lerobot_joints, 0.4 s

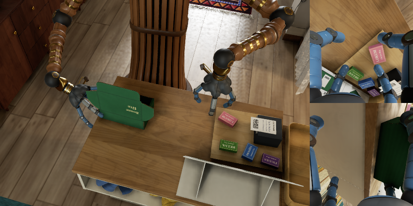R joints 75 39 -94 88 98 -69 -37, 621 -167 826, 9 85 -51, 74 29 61, 195, tips 0 -110 179, 114 -6 176, -5 111 178, -110 0 179. L joints 71 74 -94 114 74 -93 41, 591 385 978, 0 -1 -100, -100 3 0, 102, tips 0 60 179, 61 0 179, 0 -61 179, -61 0 179. Torso joints 402. Base. Camera 1537 283 2119, -61 -11 -78, -19 98 1
{"right_j1.pos": 74.9, "right_j2.pos": 39.4, "right_j3.pos": -93.8, "right_j4.pos": 88.2, "right_j5.pos": 97.7, "right_j6.pos": -68.5, "right_j7.pos": -36.5, "right_grip.pos": 100, "right_thumb_x.pos": 0.0, "right_thumb_y.pos": -109.6, "right_thumb_z.pos": 178.7, "right_index_x.pos": 113.7, "right_index_y.pos": -5.7, "right_index_z.pos": 176.4, "right_middle_x.pos": -4.6, "right_middle_y.pos": 110.7, "right_middle_z.pos": 178.0, "right_ring_x.pos": -109.6, "right_ring_y.pos": 0.0, "right_ring_z.pos": 178.8, "left_j1.pos": 71.4, "left_j2.pos": 73.5, "left_j3.pos": -93.6, "left_j4.pos": 113.6, "left_j5.pos": 73.7, "left_j6.pos": -93.2, "left_j7.pos": 40.7, "left_grip.pos": 52, "left_thumb_x.pos": 0.0, "left_thumb_y.pos": 60.5, "left_thumb_z.pos": 178.6, "left_index_x.pos": 60.9, "left_index_y.pos": 0.2, "left_index_z.pos": 178.7, "left_middle_x.pos": -0.1, "left_middle_y.pos": -60.7, "left_middle_z.pos": 178.9, "left_ring_x.pos": -60.6, "left_ring_y.pos": 0.1, "left_ring_z.pos": 179.0, "t1.pos": 401.8, "forward.pos": 0.0, "left.pos": 0.0, "turn_left.pos": 0.0}

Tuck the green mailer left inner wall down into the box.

{"right_j1.pos": 65.7, "right_j2.pos": 41.7, "right_j3.pos": -87.3, "right_j4.pos": 79.7, "right_j5.pos": 100.7, "right_j6.pos": -68.0, "right_j7.pos": -38.9, "right_grip.pos": 95, "right_thumb_x.pos": 0.0, "right_thumb_y.pos": -110.0, "right_thumb_z.pos": 179.2, "right_index_x.pos": 61.1, "right_index_y.pos": 32.4, "right_index_z.pos": 182.2, "right_middle_x.pos": 33.3, "right_middle_y.pos": 62.7, "right_middle_z.pos": 182.0, "right_ring_x.pos": -110.1, "right_ring_y.pos": 0.0, "right_ring_z.pos": 178.7, "left_j1.pos": 76.8, "left_j2.pos": 71.9, "left_j3.pos": -93.9, "left_j4.pos": 107.8, "left_j5.pos": 71.6, "left_j6.pos": -92.1, "left_j7.pos": 46.9, "left_grip.pos": 52, "left_thumb_x.pos": 0.0, "left_thumb_y.pos": 60.2, "left_thumb_z.pos": 178.6, "left_index_x.pos": 61.0, "left_index_y.pos": 0.3, "left_index_z.pos": 178.6, "left_middle_x.pos": -0.3, "left_middle_y.pos": -61.1, "left_middle_z.pos": 179.0, "left_ring_x.pos": -60.8, "left_ring_y.pos": -0.1, "left_ring_z.pos": 178.9, "t1.pos": 401.0, "forward.pos": -0.1, "left.pos": 0.0, "turn_left.pos": 0.0}
